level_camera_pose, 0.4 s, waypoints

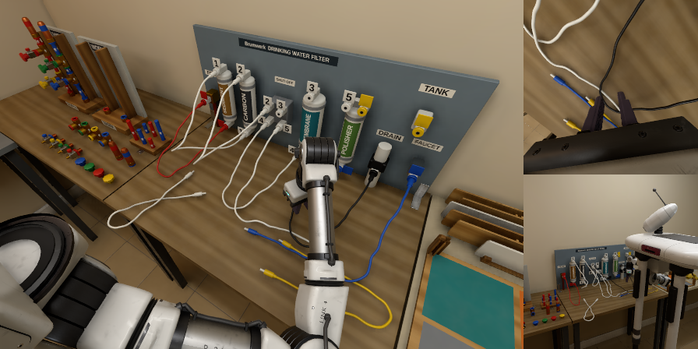R 90 576 422, -5 99 13, 90 -1 44, 25. Base. Camera 684, -3 72 69, 100 4 0
R522644356495599513590499544025 B500500500

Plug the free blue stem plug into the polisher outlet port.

R496649352473593523567501574025
